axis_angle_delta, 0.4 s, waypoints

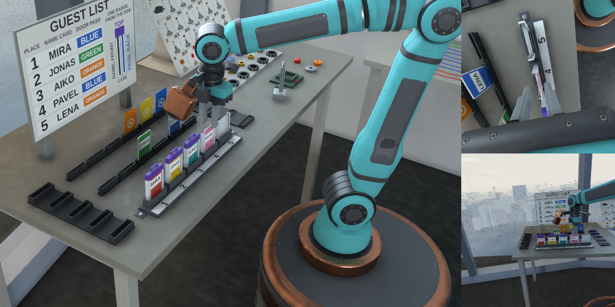R 445 186 894, 0 0 -100, -100 9 0, 24. Camera -102 1331 1666, 32 -76 -57, -91 -42 6

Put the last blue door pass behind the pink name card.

position: 13.9 -7.6 1.0
